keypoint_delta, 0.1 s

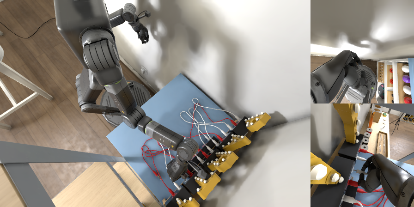R 154 839 -65, 39 90 -19, -78 21 -60, 0, tips 17 35 106, 18 56 108, 7 45 62, -10 43 56, -22 42 51. L -37 830 744, 22 77 -60, -32 -53 -79, 8, tips 18 -31 106, 18 -63 108, 7 -44 74, -10 -41 66, -21 -39 60. Base. Camera 940, 3 94 35, 100 -3 0

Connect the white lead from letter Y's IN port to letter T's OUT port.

R501500498497500498504498503t500505498i501494497m500500501r500500500l500500500 L500500500498498497501502504t501500500i500499500m500501500r500500499l500500500 B500500500
